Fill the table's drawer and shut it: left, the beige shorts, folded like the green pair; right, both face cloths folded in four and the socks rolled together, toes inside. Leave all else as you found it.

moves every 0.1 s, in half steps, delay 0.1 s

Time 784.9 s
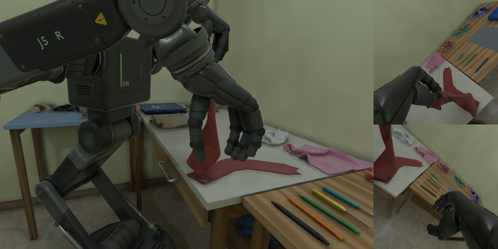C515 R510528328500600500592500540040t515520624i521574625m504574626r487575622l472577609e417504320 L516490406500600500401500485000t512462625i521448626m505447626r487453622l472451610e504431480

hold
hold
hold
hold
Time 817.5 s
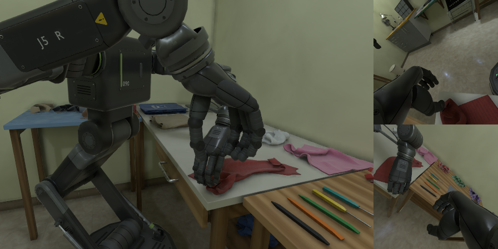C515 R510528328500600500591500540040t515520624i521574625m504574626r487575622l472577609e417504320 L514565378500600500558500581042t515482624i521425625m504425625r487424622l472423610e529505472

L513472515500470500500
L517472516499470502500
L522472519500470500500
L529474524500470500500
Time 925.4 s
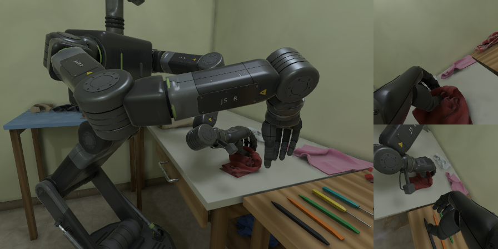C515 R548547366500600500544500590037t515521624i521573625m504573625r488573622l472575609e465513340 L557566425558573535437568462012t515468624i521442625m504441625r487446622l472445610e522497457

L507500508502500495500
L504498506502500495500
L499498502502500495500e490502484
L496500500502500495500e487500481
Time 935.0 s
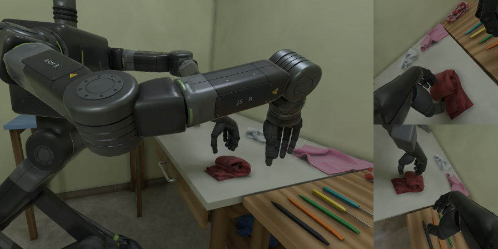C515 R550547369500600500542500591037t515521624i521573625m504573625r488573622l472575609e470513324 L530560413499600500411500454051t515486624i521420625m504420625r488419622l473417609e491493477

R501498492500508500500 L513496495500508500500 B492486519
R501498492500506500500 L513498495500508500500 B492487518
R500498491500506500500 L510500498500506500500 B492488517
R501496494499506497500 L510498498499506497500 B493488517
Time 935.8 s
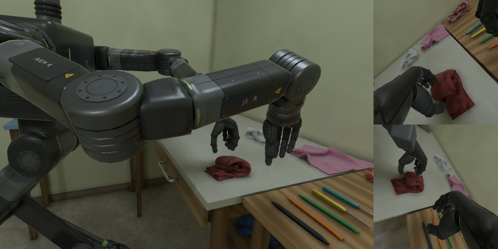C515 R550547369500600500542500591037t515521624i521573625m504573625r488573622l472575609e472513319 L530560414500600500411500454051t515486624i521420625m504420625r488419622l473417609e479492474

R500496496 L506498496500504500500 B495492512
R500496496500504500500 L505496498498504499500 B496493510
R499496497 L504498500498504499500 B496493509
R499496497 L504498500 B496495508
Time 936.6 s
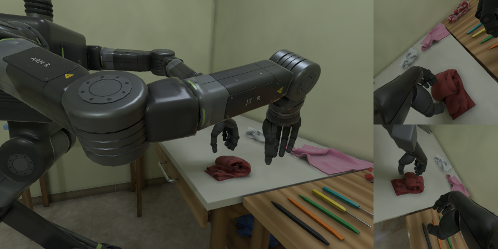C515 R550547370500600500541500591037t515521624i521573625m504573625r488573622l472575609e474513316 L530560414499600500411499454051t515486624i521420625m504420625r488419622l473417609e473493472

L497498501
hold
hold
hold
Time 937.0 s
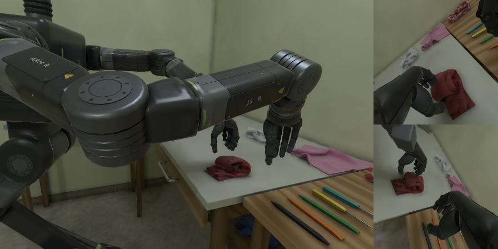C515 R550547370500600500541500591037t515521624i521573625m504573625r488573622l472575609e474513316 L530560414499600500412499453051t515486624i521420625m504420625r488419622l473417609e472493472

hold
R497498501
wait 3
L488504497503502493500t500496500i500505500m500504500r500504500l500505500
L479512493507506484500t500490500i500510500m500510500r500510500l500510500
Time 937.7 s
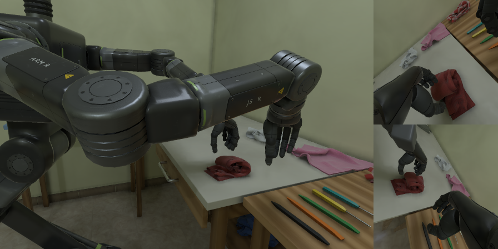C515 R550547370500600500541500591037t515521624i521573625m504573625r488573622l472575609e474513316 L530560414500600500412500453051t515486624i521420625m504420625r488420622l473418609e472493472

L474516490507508479500t500488500i500512500m500512500r500512500l500512500
L476516491507506479500t500489500i500511500m500512500r500512500l500512500
L477516492509506480500t500491500i500510500l500505500
L481516494508506482500t500496500i500504500m500505500r500505500l500505500e500520491
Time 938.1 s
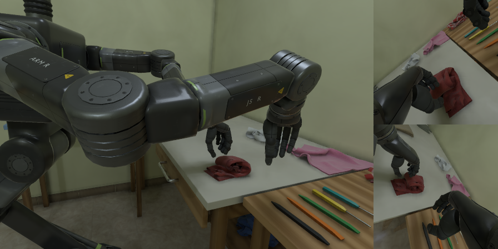C515 R550547370500600500541500591037t515521624i521573625m504573625r488573622l472575609e474513316 L526564412514599506410515458024t515473624i521434625m504434625r488434622l472432609e472494471

L482516496508508482500t500497500i500504500m500504500r500504500l500504500e498532499
L484516497509508480500t500497500l500503500e496542498
L487514499509506480500t500494498i500504499m500502499e495544498
L492516499506506481500t500499500i500501500m500501500e494546499
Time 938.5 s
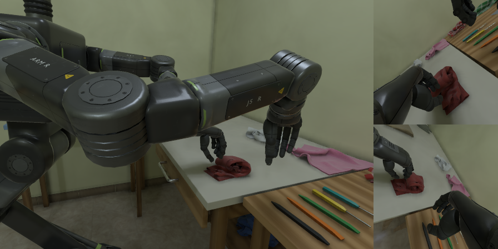C515 R550547370500600500541500591037t515521624i521573625m504573625r488573622l472575609e474513316 L523567411528595511411530465015t515468624i521439625m504439625r488438622l472436609e472500470

L496516500505504485500t500496499i500502499m500502499e495540498
L497518501505502489500t501490497i500505498m500503499e494534495
L497518501504502491500t500501500i501500500m499500500e494530495
L497520501501502492500t499505502i500497502m500498501e493530497
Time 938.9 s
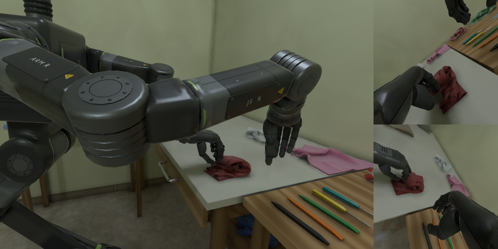C515 R550547370500600500541500591037t515521624i521573625m504573625r488573622l472575609e474513316 L523571411537592514414540468004t516461622i521443624m504441624r488439622l472436609e471508469

L499518502501500492500i500496502e493530497
L501514503501500492500e493528497
L497510501503502493500e493526497
L499506502503502493500e494522499
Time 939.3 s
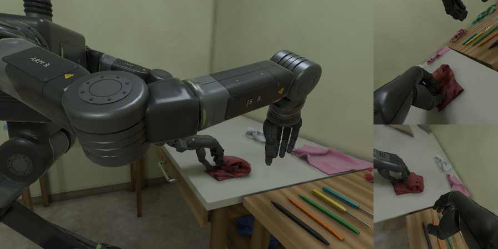C515 R550547370500600500541500591037t515521624i521573625m504573625r488573622l472575609e474513316 L524575411543589515416545469014t515468625i521439626m504439625r488439622l472436609e469514469

hold
L498500504
hold
hold
L497500501t501501500
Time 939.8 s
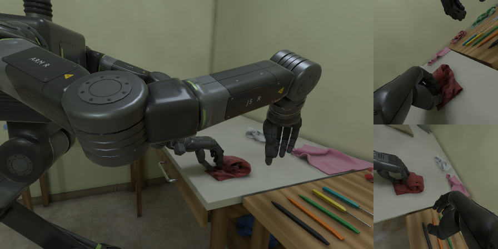C515 R550547370500600500541500591037t515521624i521573625m504573625r488573622l472575609e474513316 L524575411545588516417548471013t515467624i521439626m504439625r488439622l472436609e469516469

hold
L499500502t500503500i500498500m500498500r500498500l500498500
L503498503497500507500t500511500i500492500m500492500r500492500l500493500
L507496503493500516500t500518500i500487500m500487500r500487500l500489500
L511498505493500521500t500526499i500484500m500484500r500484500l500487500
L508498506494500519500t501531498i500483499m500485500r500488500l500484500
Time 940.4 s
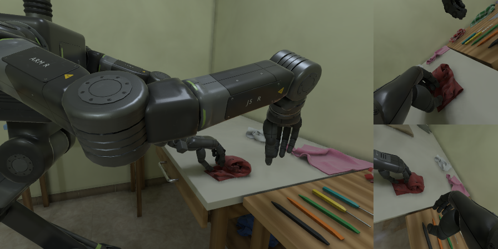C515 R550547370500600500541500591037t515521624i521573625m504573625r488573622l472575609e474513316 L524575411540591514415542470026t515472624i521432626m504431625r488431622l472429609e469516470

L506500505495500515500t501535497i500483500m500483500r500486500l501485499
L505502504494500513500t501531497r500487500l501490499
L505506504495500511500t501523497r500491500
L505510504498500510500
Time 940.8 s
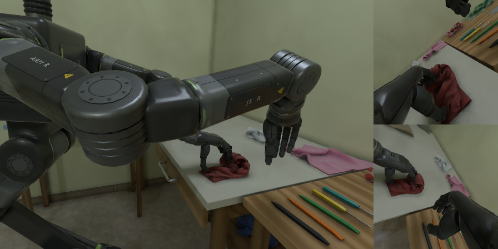C515 R550547370500600500541500591037t515521624i521573625m504573625r488573622l472575609e474513316 L526574412529595510411531468074t516500622i521411626m504411625r488412622l473410609e469514473

L505508504499500508500t500510498l500498499
L503508503499500506500t500504499
L504506506498500505500t500501500
L502504505498500504500t500495501
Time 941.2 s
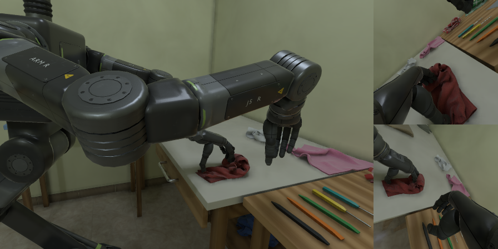C515 R550547370500600500541500591037t515521624i521573625m504573625r488573622l472575609e474513316 L528575412522597508409524467088t516512621i521410626m504409625r488409622l473408608e469514473

L505502504498500504500
L505502504t499495501
L506502505499500502500t499495501
L506500505499500502500
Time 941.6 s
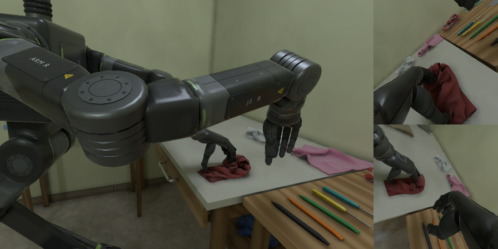C515 R550547370500600500541500591037t515521624i521573625m504573625r488573622l472575609e474513316 L529575413518598506408519467084t515508621i521409626m504409625r488409622l473408608e469514474

L506500505498500504500t499496500
L506500505t499497500e503490497
L505498504499500502500t499497500e502492496
L505498504499500502500t500497501
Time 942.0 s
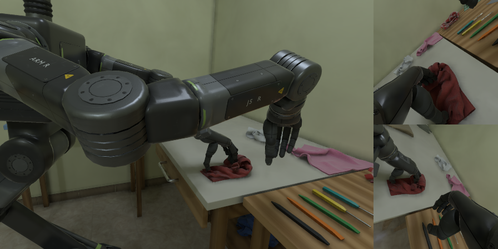C515 R550547370500600500541500591037t515521624i521573625m504573625r488573622l472575609e474513316 L530575414516599505407517466080t514504622i521409626m504409625r488409622l473408608e469513474

L505498504499500502500t500497501
L503498503499500502500
L501498503
Lt500499500i500500499
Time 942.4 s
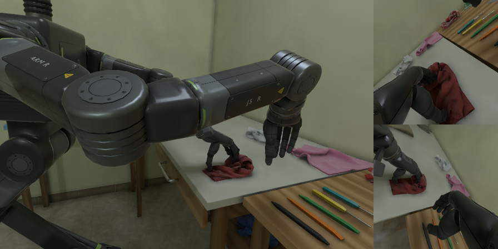C515 R550547370500600500541500591037t515521624i521573625m504573625r488573622l472575609e474513316 L531575414514599505407515466077t514501623i521409626m504409625r488409622l473408608e469512474

Lt501498500
hold
Lt501498500
Lt501498501
hold
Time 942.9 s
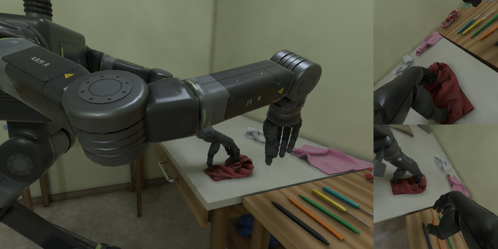C515 R550547370500600500541500591037t515521624i521573625m504573625r488573622l472575609e474513316 L532575414514599505407515466075t515499623i521409625m504409625r488409622l473408608e469512474

Lt500498501
Lt500497500i500500501
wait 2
Lt500499500
L497492501t500503501i500496500m500496500r500496500l500497499
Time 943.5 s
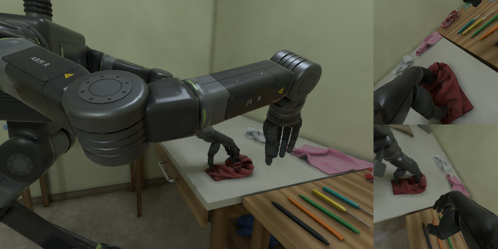C515 R550547370500600500541500591037t515521624i521573625m504573625r488573622l472575609e474513316 L532575414514599505407515466072t515496623i521409626m504409625r488409622l473408608e469512474

L494482499501500498500t500510501i500489499m500491500r500490500l499492497
L491474500t501514500i500488499m500486500r500489500l499489495
L491472500502500496500t500512499m500489500r500489500
L495472502i500495499
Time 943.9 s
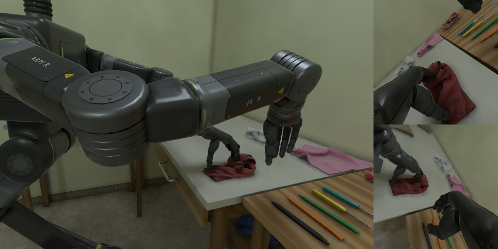C515 R550547370500600500541500591037t515521624i521573625m504573625r488573622l472575609e474513316 L531572414515599505407516466096t515508624i521397625m504397626r487398622l472398604e469511475

L496476500501500498500
L499478502501500498500
L501482503502498496500
L507482503
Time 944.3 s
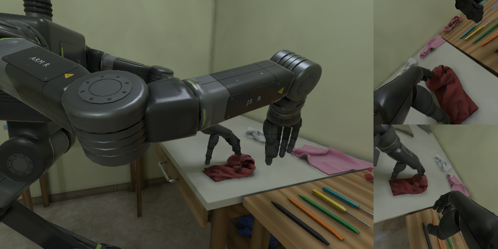C515 R550547370500600500541500591037t515521624i521573625m504573625r488573622l472575609e474513316 L531568414517598506407518466096t515512623i521394624m504394626r487393622l472396602e470509475

L514482504500496496500
L520484509
L524486511502496496500e504488491
L528488511502496496500
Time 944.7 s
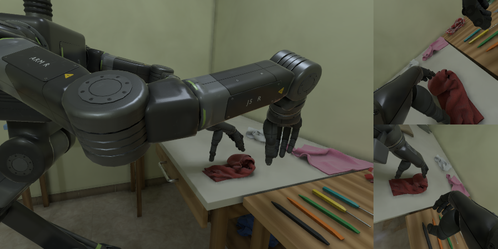C515 R550547370500600500541500591037t515521624i521573625m504573625r488573622l472575609e474513316 L534565415519598507409520464096t515512623i521394624m504394626r487393622l472396602e470508475

L533488510502496496500
L528490511
hold
hold
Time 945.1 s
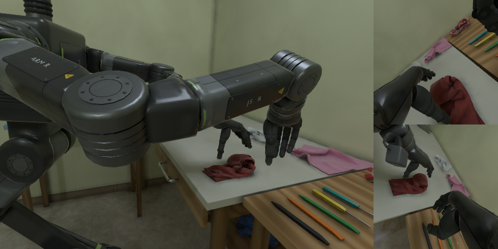C515 R550547370500600500541500591037t515521624i521573625m504573625r488573622l472575609e474513316 L540563417520598509410522463096t515512623i521394624m504394626r487393622l472396602e471506473

hold
hold
L515500507t500491501i500505501m500505499r500505500l500503502
L531502510i500510501m500510500r500510500
L536502512497498501500t500496501i500504501m500500501r500507499l501504502
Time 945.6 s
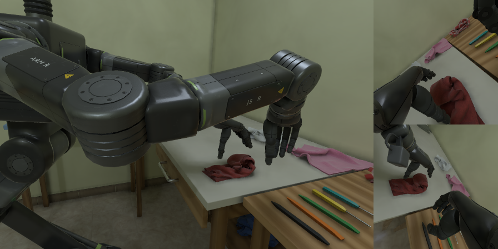C515 R550547370500600500541500591037t515521624i521573625m504573625r488573622l472575609e474513316 L541563417520598509410522463096t515510624i521396625m504395625r487395622l472397603e471506472

L533504510497500503500t500489501i500506501m500502500r500505499l501505502
L528504511t500498500i500502500m500503500r500501500l500501500
L523506508499500502500m500503499r500501500l499500500
L516506507t500501500l500501501
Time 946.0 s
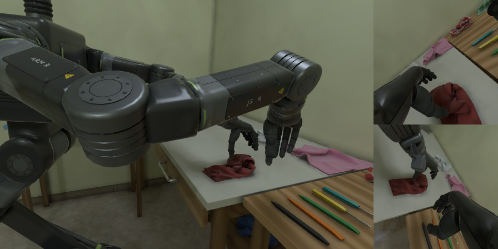C515 R550547370500600500541500591037t515521624i521573625m504573625r488573622l472575609e474513316 L549564419518598507410520462081t515498625i521405626m504401625r488403621l472402605e471507470

L509508504499500502500t500502500m500502500l501503502
L503510503l501502501
L499514502e496522494
L497518501
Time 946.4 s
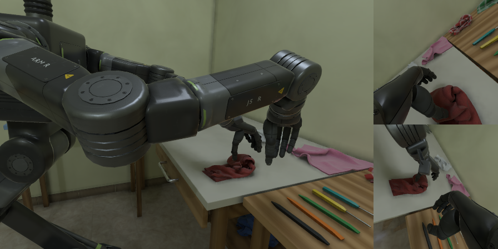C515 R550547370500600500541500591037t515521624i521573625m504573625r488573622l472575609e474513316 L552567420517598507409518462083t515502625i521404625m504403625r488404621l473403606e471508468

L496520500
L496518500
L497520503
L497514503
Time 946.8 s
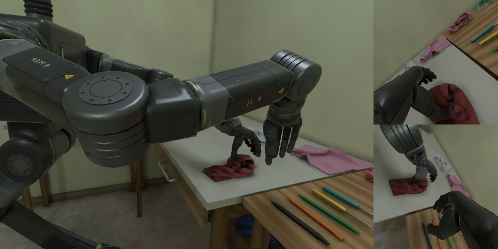C515 R550547370500600500541500591037t515521624i521573625m504573625r488573622l472575609e474513316 L551571420517598507409519462083t515502625i521404625m504404625r488404621l473404606e470512467

L497510503
hold
hold
hold
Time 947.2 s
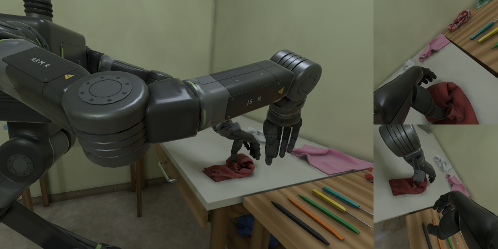C515 R550547370500600500541500591037t515521624i521573625m504573625r488573622l472575609e474513316 L551574420517598507409518462083t515502625i521404625m504404625r488404621l473404606e469514467

L494498499500500496500t500496500i500505500m500505500r500506500l500505502
L490498498501500492500t500490500i500511500m500511500r500512500l500510503
L487498499504500491500t500489500i500512500m500512500r500513500l500511502e495516502
L487496499505500489500t500490500i500511500m500512500r500512500l500511500e493520501
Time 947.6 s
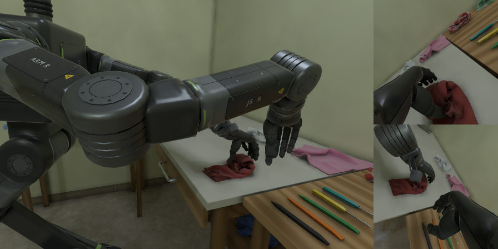C515 R550547370500600500541500591037t515521624i521573625m504573625r488573622l472575609e474513316 L550573419520598508410522462069t515496625i521412626m504412625r488412621l473413610e469514468

L490496498505500489500t500490500i500511500m500512500r500512500e493518501
L488496497504500486500t500490500i500512500m500512500r500512500l499508499e497510501
L488496497504500486500t500490500i500512500m500511500r500510500l499505500
L487496499507500485500t500490500i500506500m500505500r500505500l500505500
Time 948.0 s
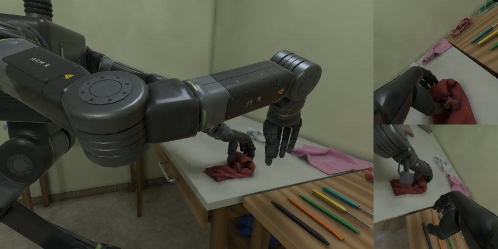C515 R550547370500600500541500591037t515521624i521573625m504573625r488573622l472575609e474513316 L548573419528595511412530463042t515484625i521427626m504427626r488428621l472424609e468517468

L488496497506500487500t500496499i500504499m500502499r500505500l500507500
L488498497505500489500t501483496i500511497m500507498r500507500l500510500
L488498497505500489500t503473491i499517495m500510497r500507500l500508500
L488498497506500487500t503474492m500509498e495516496
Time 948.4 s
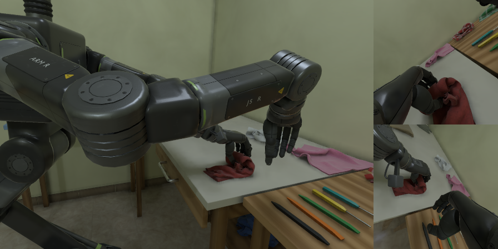C515 R550547370500600500541500591037t515521624i521573625m504573625r488573622l472575609e474513316 L547573418536592515415539464019t515470623i521438624m504434624r488436622l472434609e468518469

L488498497505500485500t501488496i500508498m500506499r500504500l500504500e491522496
L488498497505500485500t501496499i500506499m500503500r500504500l500504500e491524496
L487498499506500483500t500499501i500505500m500502501r500505500l500504500e487528494
L488500497508500482500t500501501i500504500m500502501r500504500l500504500e486534492
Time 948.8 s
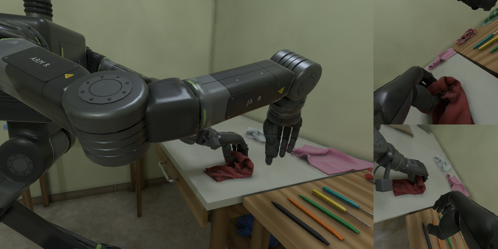C515 R550547370500600500541500591037t515521624i521573625m504573625r488573622l472575609e474513316 L545572417546587519420550466009t516464621i521440624m504439624r488441622l472439609e466522468

L486500496510500478500t500502501i500503500r500504500l500504500e483538490
L485502495510500474500m500502500r500503500e480542486
L486500498512500468500t500501501i500502500r500503500l501502500e474546484
L486502498513500466500t499501501e472548480
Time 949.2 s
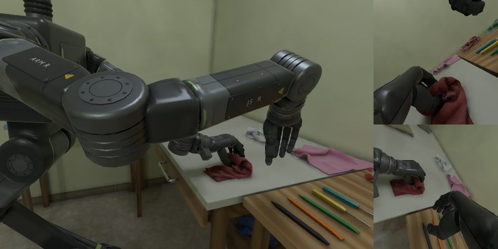C515 R550547370500600500541500591037t515521624i521573625m504573625r488573622l472575609e474513316 L543572416560577524429564470012t516468623i521441625m504441625r487445622l472443609e463530467

L489502500508500477500t499501501l500501500e481532485
L494500499504500491500m500501500r500502499l500502500e493514492
Li500502500m500502500
L497498501500500500500
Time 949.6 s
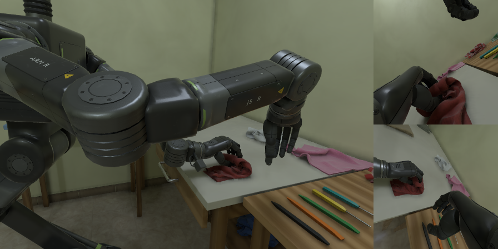C515 R550547370500600500541500591037t515521624i521573625m504573625r488573622l472575609e474513316 L542572416569567528438574474013t515470624i521442625m504442625r487447622l472445609e459536464

L499496502r500502500l500501500
Lt500499500i500502500m500501500l500501500
Ll500501500
Lt500498500m500501500l500501500
L497498501497500507500t500502500i500498500m500497501r500497501l499497501
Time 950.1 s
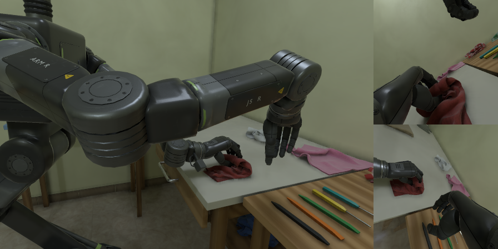C515 R550547370500600500541500591037t515521624i521573625m504573625r488573622l472575609e474513316 L542572416569567528438574474012t515470625i521443626m504443625r487448622l472447609e459536464

L497496503494500519500t499516502i500482503m500481503r499481504l497484503
L497492503489500528500t500530501i500469502m500468502r499460502l498464500
L496490500487500534500t500532499i500467499m500467499r500459499l501461495
L494490499487500534500t500527497i500475497m500480498r502474497l502476495
